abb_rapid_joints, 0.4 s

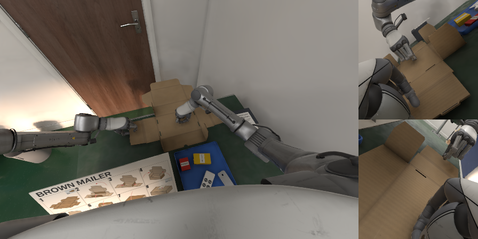R joints 27 23 -33 88 68 -77 -62, 557 -96 3, 0 3 -100, -14 99 3, 0, tips 19 44 120, 20 54 121, 7 48 68, -11 47 60. L joints 50 58 -103 86 6 29 41, 525 198 20, 4 -32 -95, -12 94 -32, 12, tips 16 -30 122, 18 -70 124, 7 -47 80, -11 -44 71. Torso joints 823. Base. Head -9 57. Camera 122 -8 728, 53 -8 -84, -15 -99 0
T_ROB_R: MoveAbsJ [27.1,23.2,-33.4,87.9,68.2,-77.5,-61.9], vmax, fine, tool0;
T_ROB_R: g_MoveTo 0.0;
T_ROB_R: Set_thumb [18.8,43.9,120.1];
T_ROB_R: Set_index [20.3,54.0,120.6];
T_ROB_R: Set_middle [7.3,48.2,67.8];
T_ROB_R: Set_ring [-10.7,46.9,60.3];
T_ROB_L: MoveAbsJ [50.5,58.1,-103.4,86.0,6.4,28.7,41.2], vmax, fine, tool0;
T_ROB_L: g_MoveTo 12.3;
T_ROB_L: Set_thumb [16.2,-29.7,122.5];
T_ROB_L: Set_index [17.9,-69.6,123.7];
T_ROB_L: Set_middle [6.8,-46.8,80.3];
T_ROB_L: Set_ring [-10.6,-43.6,71.4];
Set_torso [822.9];
Set_base [0.0,0.0,0.0];
Set_head [-8.6,57.4];

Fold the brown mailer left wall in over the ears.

T_ROB_R: MoveAbsJ [26.9,23.0,-33.4,86.7,68.4,-76.9,-62.9], vmax, fine, tool0;
T_ROB_R: g_MoveTo 0.1;
T_ROB_R: Set_thumb [19.8,54.9,117.0];
T_ROB_R: Set_index [21.8,45.0,116.6];
T_ROB_R: Set_middle [7.2,48.0,67.5];
T_ROB_R: Set_ring [-10.6,47.0,60.3];
T_ROB_L: MoveAbsJ [53.3,61.1,-103.0,91.9,5.6,26.7,43.9], vmax, fine, tool0;
T_ROB_L: g_MoveTo 0.0;
T_ROB_L: Set_thumb [17.2,-36.5,121.3];
T_ROB_L: Set_index [17.5,-69.4,123.7];
T_ROB_L: Set_middle [6.8,-46.9,80.9];
T_ROB_L: Set_ring [-10.6,-43.5,70.6];
Set_base [-0.1,0.0,0.0];
Set_head [-8.7,57.3];
